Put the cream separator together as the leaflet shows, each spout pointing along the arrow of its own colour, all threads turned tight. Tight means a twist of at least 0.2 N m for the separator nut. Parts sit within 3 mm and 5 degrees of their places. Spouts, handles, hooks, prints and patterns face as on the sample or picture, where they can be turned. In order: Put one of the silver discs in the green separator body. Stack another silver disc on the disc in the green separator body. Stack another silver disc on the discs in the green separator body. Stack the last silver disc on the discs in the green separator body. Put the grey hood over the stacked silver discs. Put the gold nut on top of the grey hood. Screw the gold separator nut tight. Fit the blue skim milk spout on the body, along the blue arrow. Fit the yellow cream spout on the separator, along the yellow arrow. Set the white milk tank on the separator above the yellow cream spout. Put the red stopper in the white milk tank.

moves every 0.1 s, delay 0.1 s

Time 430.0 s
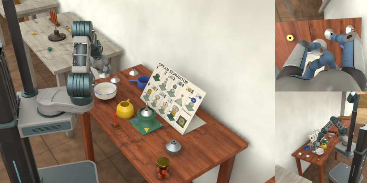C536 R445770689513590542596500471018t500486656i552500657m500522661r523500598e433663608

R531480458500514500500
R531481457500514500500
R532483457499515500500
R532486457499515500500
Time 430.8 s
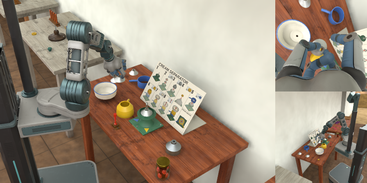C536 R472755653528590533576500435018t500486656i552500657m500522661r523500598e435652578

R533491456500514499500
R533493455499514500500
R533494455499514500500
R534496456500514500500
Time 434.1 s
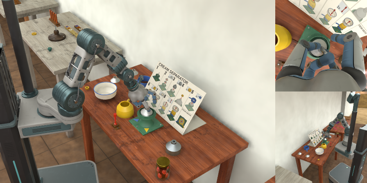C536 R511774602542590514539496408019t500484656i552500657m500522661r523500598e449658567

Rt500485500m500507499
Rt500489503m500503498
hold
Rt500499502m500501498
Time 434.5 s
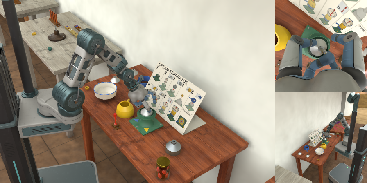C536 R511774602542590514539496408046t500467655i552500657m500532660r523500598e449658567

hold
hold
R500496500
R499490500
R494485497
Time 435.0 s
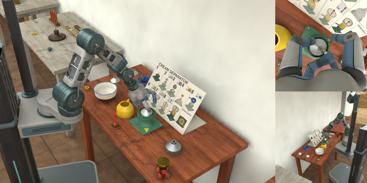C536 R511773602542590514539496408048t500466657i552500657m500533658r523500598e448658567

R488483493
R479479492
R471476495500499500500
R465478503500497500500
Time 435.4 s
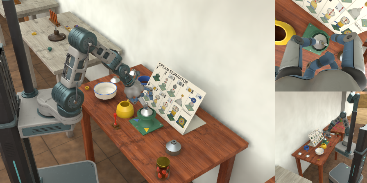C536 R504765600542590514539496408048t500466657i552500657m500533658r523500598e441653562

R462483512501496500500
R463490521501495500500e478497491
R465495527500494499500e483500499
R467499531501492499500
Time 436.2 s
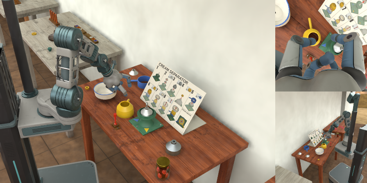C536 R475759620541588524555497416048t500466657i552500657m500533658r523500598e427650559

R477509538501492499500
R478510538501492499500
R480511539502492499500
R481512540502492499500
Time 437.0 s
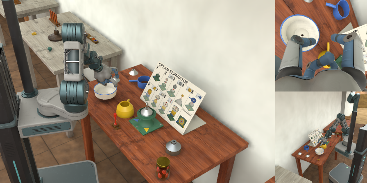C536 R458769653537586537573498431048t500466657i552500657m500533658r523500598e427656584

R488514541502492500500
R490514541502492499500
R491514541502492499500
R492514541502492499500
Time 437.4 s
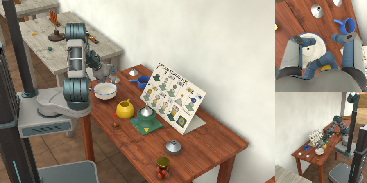C536 R453775671533584542580499440048t500466657i552500657m500533658r523500598e427662598

R495514542503492500500
R498514542503493500500
R501514542502493499500
R504514542502494499500
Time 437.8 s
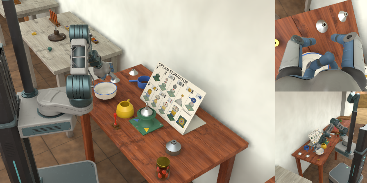C536 R450781689529583548586500449048t500466657i552500657m500533658r523500598e428670611

R508513541502496500500e509523526
R513512537501497500500e510523522
R515510532
R515505521501499500500
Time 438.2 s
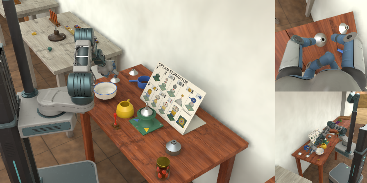C536 R454786706526582550589500454048t500466657i552500657m500533658r523500598e431680623

R510504512
R507500505
hold
hold
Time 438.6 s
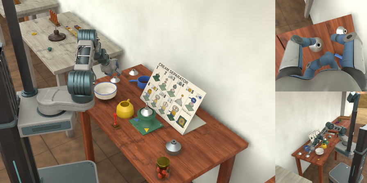C536 R457788711526582551589500455048t500466657i552500657m500533658r523500598e434683627

R500500500
hold
R500503501
R501507502
R502513503
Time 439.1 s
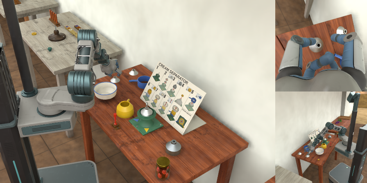C536 R458789711526582551589500455048t500466657i552500657m500533658r523500598e434684627

R502515504
R502515504
R502512504
R501510502
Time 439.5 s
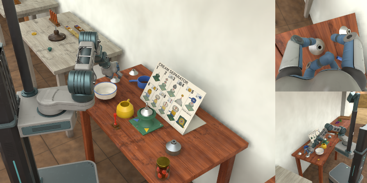C536 R459795713526582551589500455048t500466657i552500657m500533658r523500598e435688631

R500507502
R501503501
R501501500
hold
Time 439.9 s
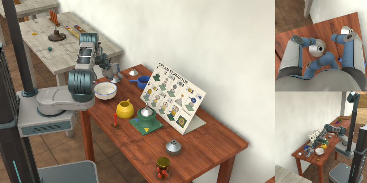C536 R459797714526582551589500455048t500466657i552500657m500533658r523500598e435691632

hold
Rt500511500m500491500
Rt500514501m500493501
Rt500514500m500493501
Rm500492501
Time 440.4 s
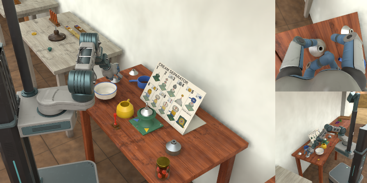C536 R459797713526582551589500455035t500474658i552500657m500527658r523500598e435691632

Rm500491499
Rt500504499m500491500
Rt500506499m500490499
Rt500509498m500489498
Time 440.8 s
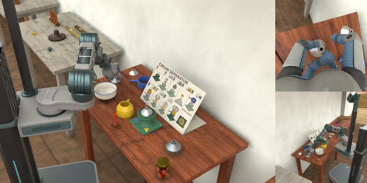C536 R459797713526582551589500455025t500480658i552500657m500523660r523500598e435691632

R500501500t500510496
Rt500511495
Rt500511493
hold
R500501499
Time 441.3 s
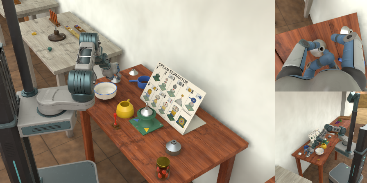C536 R459797714526582551589500455021t500484657i552500657m500523662r523500598e435690632

R500497499
R501491497
R505481491
R508473482500501500500t500492505
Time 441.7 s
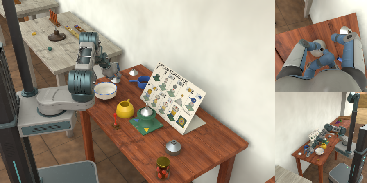C536 R459795713526582551589500455017t500487655i552500657m500522662r523500598e435689631

R512467471500502500500t500487507
R516467462500503500500t500485507
R519468457500505500500m500494498
R520471455500507500500t500502498m500497499
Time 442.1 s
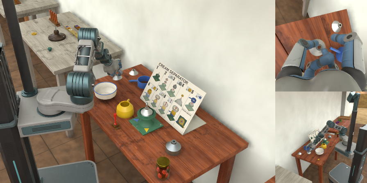C536 R464782702527582551588500452020t500475661i552500657m500514659r523500598e437677620

R521473454499508500500t500509496
R517479462499507501500t500509496
R509489480t500506498
Rt500503499
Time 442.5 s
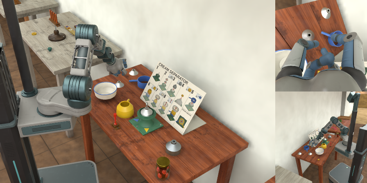C536 R472771684532582548583500444013t500479659i552500657m500511658r523500598e438666604

hold
R500500500500500500500t500487499m500508500
hold
Rt500486500m500508500
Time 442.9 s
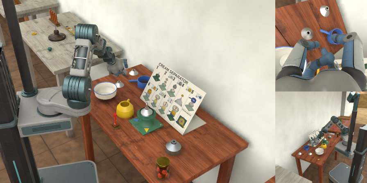C536 R473770682532582547582501443014t500480658i552500657m500512658r523500598e438666603

Rm500508499
Rt500496500m500508499
Rm500508499
Rm500510501
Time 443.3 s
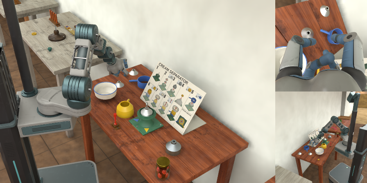C536 R473770682532582547582501443038t500466658i552500657m500523657r523500598e438666603

Rm500508501
hold
hold
R499503503
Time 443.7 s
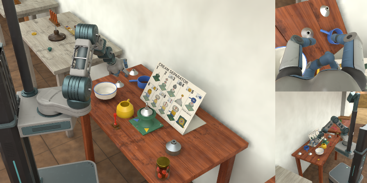C536 R473770682532582547582501443048t500465657i552500657m500532658r523500598e438666603

R497507506500499500500
R496512509500495500500
R496514510499491500500
R497512509499487501500
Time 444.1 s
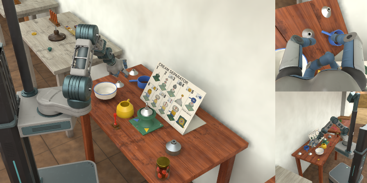C536 R472773685531582548584501446049t500465657i552500657m500533658r523500598e439668605

R498510508499485501500
R499509507499484501500
R498509507499483501500
R498509507499483500500
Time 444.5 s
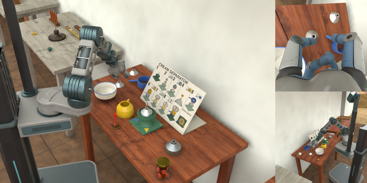C536 R470778688520583552593500464049t500465657i552500657m500533658r523500598e444671608

R498509507498484500500
R498509507498484500500
R498509507499484501500
R498510508499484501500
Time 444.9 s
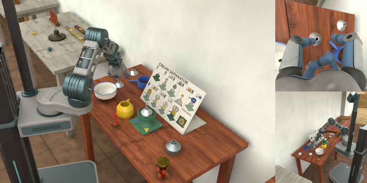C536 R469782692507585553599500488049t500465657i552500657m500533658r523500598e449674610

R497510508499485500500
R497510508499490500500
R498508506499496500500
R499505504
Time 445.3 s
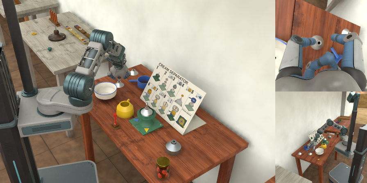C536 R468786695496586552600500508049t500465657i552500657m500533658r523500598e454679614

R499502501500500500500
R500500500
hold
hold
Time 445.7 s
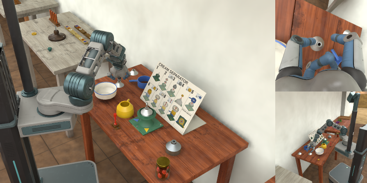C536 R467787696496586551600500509049t500465657i552500657m500533658r523500598e454680615

R500503501
R500507502
R499512504
R499515505
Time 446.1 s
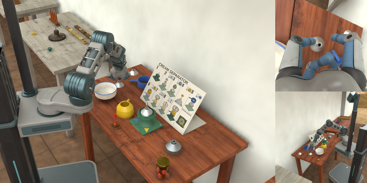C536 R467790697495586551600500509049t500465657i552500657m500533658r523500598e455681616

R500515504
R500513503
R500510502
R499507502
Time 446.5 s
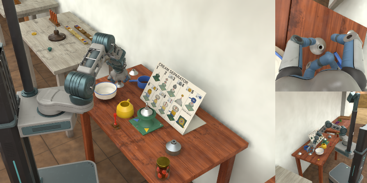C536 R467796698495586551600500509049t500465657i552500657m500533658r523500598e455685619

R500503501
hold
R500500500
hold
Rt500511500m500491500
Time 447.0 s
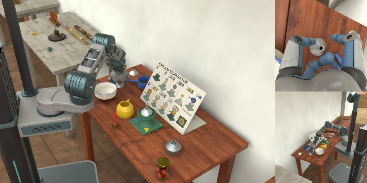C536 R467797699496586551600500509049t500465657i552500657m500533658r523500598e456687620

Rt500514501m500493501
Rt500515500m500493501
Rm500492501
Rm500491499
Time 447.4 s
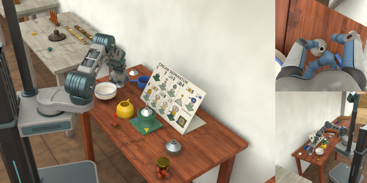C536 R467797699496586551600500509027t500480658i552500657m500526659r523500598e456687620

Rt500503499m500490499
Rt500505499m500489498
Rt500506498m500488497
Rt500508497
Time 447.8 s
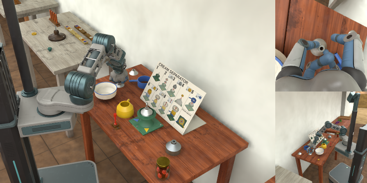C536 R467797699496586551600500509023t500480659i552500657m500522661r523500598e456687620

Rt500510495
Rt500511494m500490496
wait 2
R500497499
R501490498
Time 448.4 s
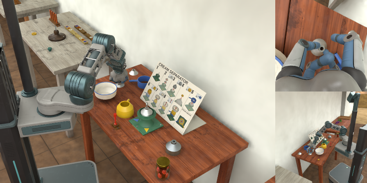C536 R467796699496586551600500509020t500483656i552500657m500523661r523500598e456687620

R503479494e498488486
R505471488500501500500
R510464477500505500500
R514464468500509500500
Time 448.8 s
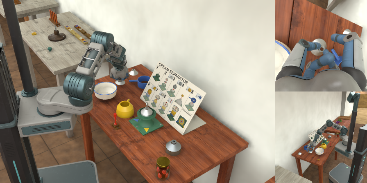C536 R468787695497586551600500507017t500485656i552500657m500522661r523500598e455681615

R516466461500514500500
R517469458500518501500
R518472457500520501500
R518475456499520500500
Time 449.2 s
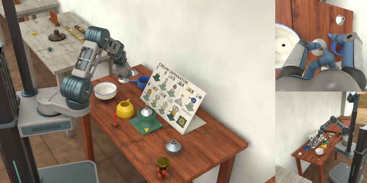C536 R476773679507585552599500485017t500485656i552500657m500522661r523500598e451668600

R518477455499520500500
R519478455499521500500
R520480454499521500500
R520482454499521500500
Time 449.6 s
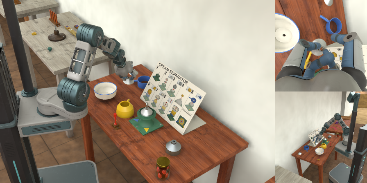C536 R484763659522586547590500457017t500485656i552500657m500522661r523500598e445659585

R520483453500521500500e485489468
R520484453500521500500e485492470
R520485452499521500500
R520487453499520500500
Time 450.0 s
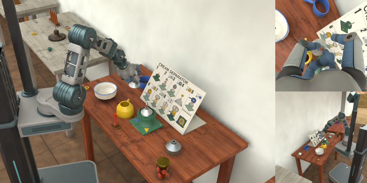C536 R493756639535586538573501431017t500485656i552500657m500522661r523500598e439654571

R521490453499520500500
R521491452500520500500
R521495452500518500500
R521499452499514500500
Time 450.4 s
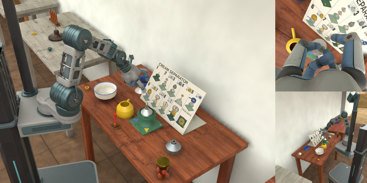C536 R503751619544586526550501413017t500485655i552500657m500522661r523500598e436651562

R518506459499509500500
R513512469500505500500
R507514482
R503512492
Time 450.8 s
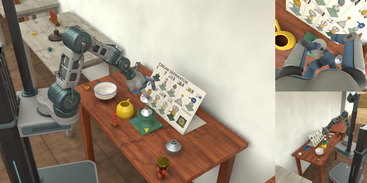C536 R510755603547586521539501408017t500486655i552500657m500522661r523500598e436651557

R501507498
hold
hold
hold
R500503501498501499500e498505502
